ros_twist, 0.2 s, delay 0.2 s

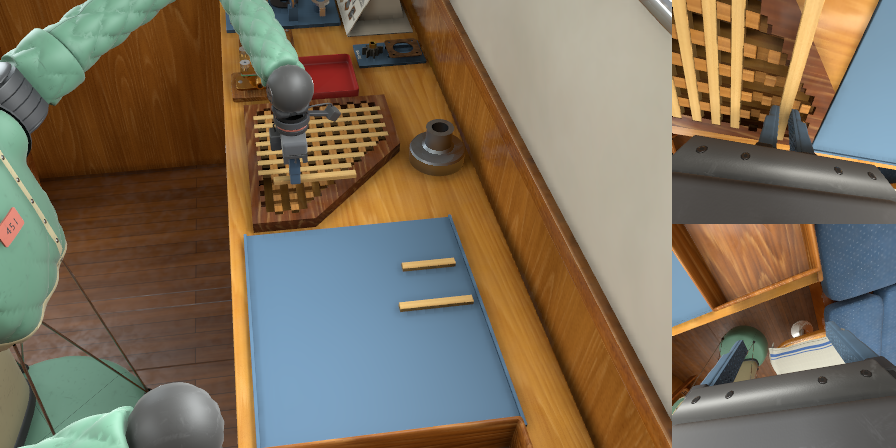R 567 -609 1074, 0 0 -100, 0 -100 0, 110. L 648 175 920, 0 -1 -100, 11 -99 1, 15. Base. Camera 706 -942 1871, 2 71 -70, 100 -2 0

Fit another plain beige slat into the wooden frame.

right_twist: {linear: {x: 0.000, y: 0.000, z: 0.000}, angular: {x: 0.00, y: 0.00, z: 0.00}}
right_gripper: {position: 0.110}
left_twist: {linear: {x: -0.044, y: 0.058, z: -0.067}, angular: {x: 0.00, y: 0.00, z: 0.00}}
left_gripper: {position: 0.000}
cmd_vel: {linear: {x: 0.000, y: 0.000}, angular: {z: 0.00}}
